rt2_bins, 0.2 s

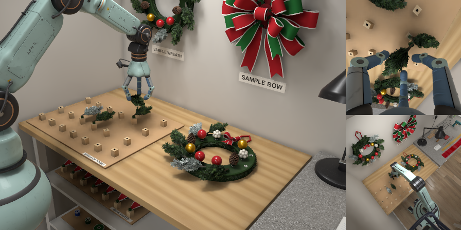R 557 -44 153, -2 1 -100, 94 -33 -2, 52, tips 0 -43 147, 24 15 145, -26 16 145. Base. Camera -408 -904 690, 73 52 -43, 59 -81 3

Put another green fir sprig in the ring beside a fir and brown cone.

0 119 83 127 124 128 64 190 128 128 128 128 128 128 128 128 128 128 128 128
